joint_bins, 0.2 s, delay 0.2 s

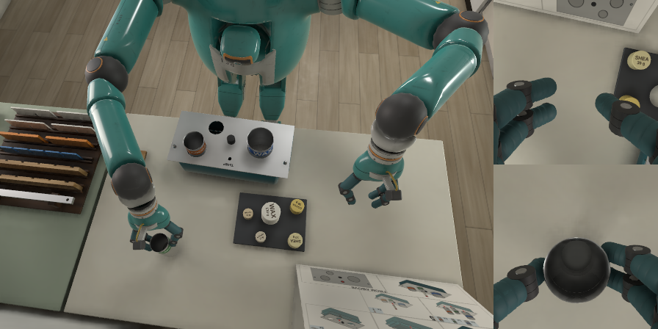R joints 91 32 -58 51 68 -78 117, 700 -132 111, 35 4 -93, 15 -99 1, 39, tips 0 -28 145, 12 27 147, -12 27 147. L joints 93 75 -62 90 -93 89 -43, 565 328 227, 30 5 -95, 16 -99 0, 31, tips 0 25 145, 12 -23 147, -12 -23 146. Torso joints 472. Base. Camera 776 124 870, -38 -8 -92, -13 99 -4

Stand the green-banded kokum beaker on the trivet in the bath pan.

129 143 135 169 133 110 145 48 128 128 128 128 128 128 128 128 128 128 128 128 128 128 128 128 63 128 128 128 128 128 128 128 128 128 128 128 128 128
